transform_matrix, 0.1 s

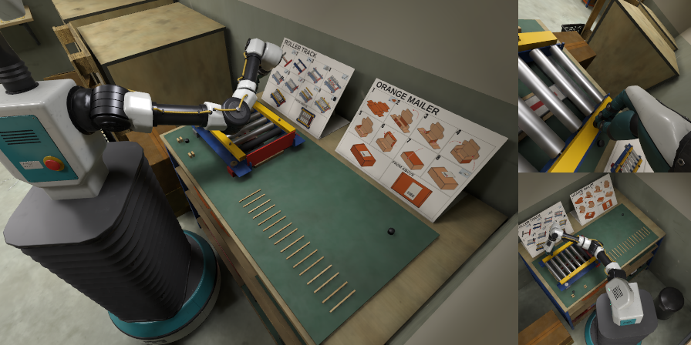R 471 -534 127, 1 -1 -100, 67 74 0, 0, tips 15 43 124, 24 49 125, 6 50 123, -10 41 61, -21 40 55. Base. Camera -590 -570 757, 69 2 -73, -3 -100 -6
matrix: -0.743 0.670 0.013 0.471 0.670 0.743 -0.011 -0.534 -0.017 0.001 -1.000 0.127; gripper: 0.000; thumb: 0.015 0.043 0.124; index: 0.024 0.049 0.125; middle: 0.006 0.050 0.123; ring: -0.010 0.041 0.061; little: -0.021 0.040 0.055
base: 0.000 0.000 0.000

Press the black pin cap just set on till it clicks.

matrix: -0.743 0.670 0.003 0.469 0.670 0.743 -0.006 -0.534 -0.007 -0.002 -1.000 0.113; thumb: 0.016 0.050 0.122; index: 0.022 0.045 0.124; middle: 0.006 0.050 0.124; ring: -0.010 0.041 0.062; little: -0.021 0.040 0.056
